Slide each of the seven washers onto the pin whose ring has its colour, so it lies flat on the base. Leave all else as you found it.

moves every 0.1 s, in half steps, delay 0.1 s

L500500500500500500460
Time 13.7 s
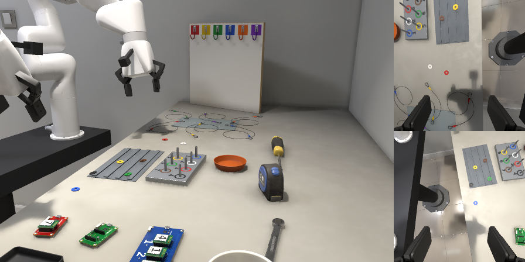C517 R412541415512590542592506461089e305459417 L456550522512596476406519527089e364463594

L499504488500500500460
L496508469498500501460
L491516443498498504460
L491518425496496505500
L491524410493494507500
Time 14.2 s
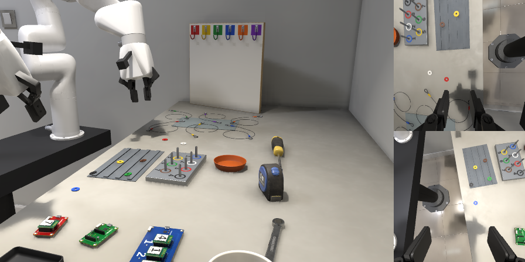C517 R412541415512590542592506461089e305459417 L455552514511596475405518526034e367462591

L491524403491494508500
L491526403491492511500
L490524401489492512500
L490526401489492512500
L489526404488492511500
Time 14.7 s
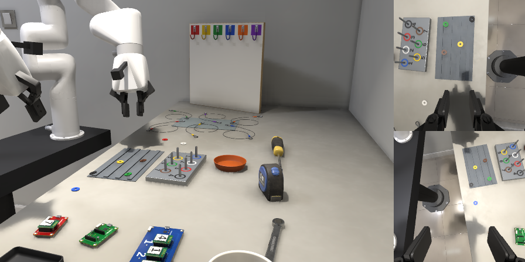C517 R412541415512590541592506461089e305459417 L453559490504595468402510519034e378459575

L489528404488492511500
L490532406489492512500
L490538408491494511500
L495544420491494508500
L493546440493496504500
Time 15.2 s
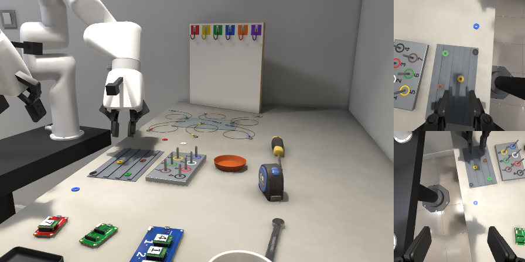C517 R412541415512590541592506461089e305459417 L450567466497592461401502512034e385462556

L496542464495496503500
L501526487
L503512498
L499502498
hold
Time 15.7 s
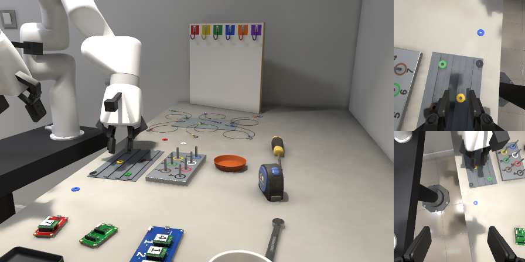C517 R412541415512590542592506461089e305459417 L449574459495591458401500510034e389465546

hold
L502512499
L502524496
L501524497
L502508499499500498500
hold
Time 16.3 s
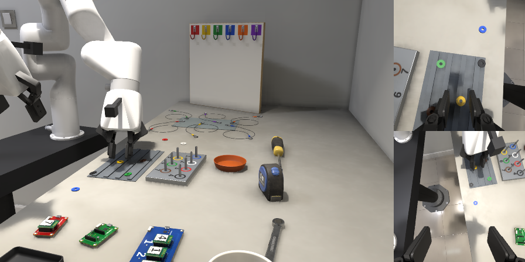C517 R412541415512590542592506461089e305459417 L449578459495591458401500510034e390466544

hold
hold
L499502498500500500495
L499506498
L499512498
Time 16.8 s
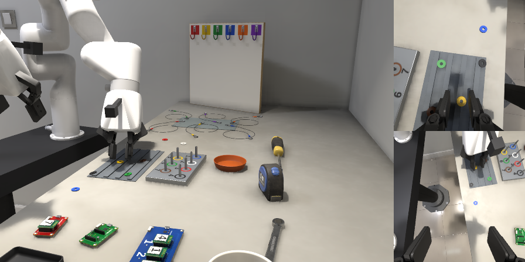C517 R412541415512590542592506461089e305459417 L449578459496591458401500510030e390466544

L500512500
L500508500
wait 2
L501500502500500500487
hold
L500500500
hold
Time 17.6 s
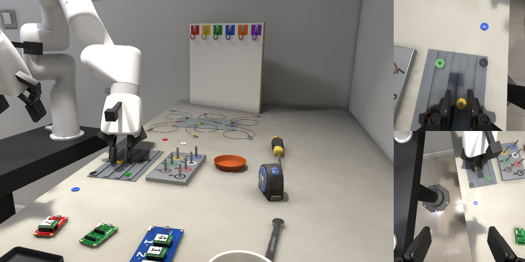C517 R412541415512590542592506461089e305459417 L449580459496591458401500510029e390467543

hold
hold
L500500500500500500497
L500498500
L500496500
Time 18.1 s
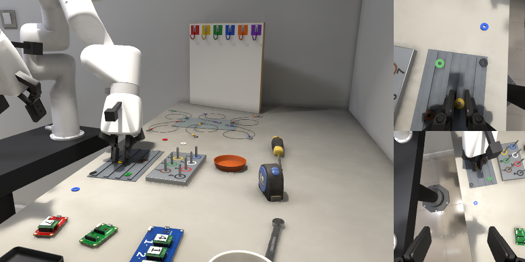C517 R412541415512590542592506461089e305459417 L449580459496591458401500510018e390467543

L500490500
L500486500
hold
L500496500
hold
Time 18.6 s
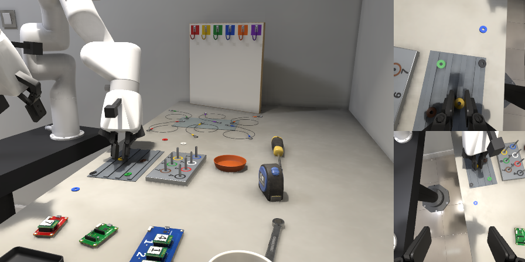C517 R412541415512590542592506461089e305459417 L449578459496591458401500510018e390466544

hold
L516488502500494500500
L533474502500486500500
L550462503500476500500
L554464505500470500500
L555468504500466500500
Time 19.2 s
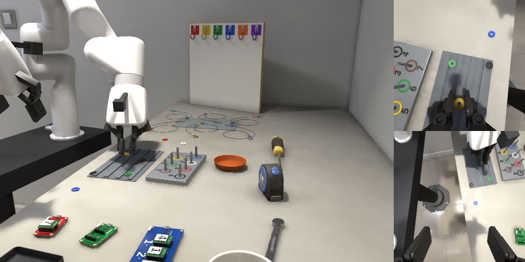C517 R412541415512590542592506461089e305459417 L455573459500591458400500501018e390466545

L558472505500466500500
L555480504500466500500
L557484506499466498500
L557490506500464500500e502510477
L561496505500464500500
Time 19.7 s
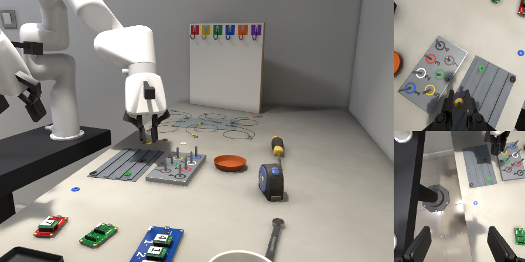C517 R412541415512590542592506461089e305459417 L469567460512590459404500471018e390467544

L565502505500466500500
L567506506501468497500
L552516506500476500500
L534522504500486500500
L516518502
